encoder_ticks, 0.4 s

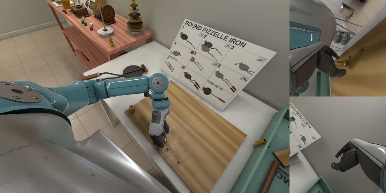R joints 51 24 -8 111 30 -80 8, 624 -240 290, 49 11 -87, 84 19 50, 12, tips 15 28 124, 15 67 126, 6 44 74. L joints 42 36 -50 115 94 -92 -114, 314 84 45, 10 -47 -88, 98 21 0, 28, tips 15 -17 124, 15 -77 126, 6 -44 74. Torso joints 276. Base. Head 38 52. Camera 139 46 523, 48 38 -79, 62 -79 0
2627,2324,1960,3312,2392,1141,2143,12,15,28,124,15,67,126,6,44,74,2528,2463,1476,3351,3122,1000,750,28,15,-17,124,15,-77,126,6,-44,74,276,0,0,2048,2480,2645

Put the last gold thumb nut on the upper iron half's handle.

2627,2324,1960,3312,2392,1141,2143,12,15,28,125,16,67,126,6,44,74,2469,2484,1490,3326,3116,1050,638,24,15,-19,124,15,-74,125,6,-44,75,276,0,0,2048,2481,2644
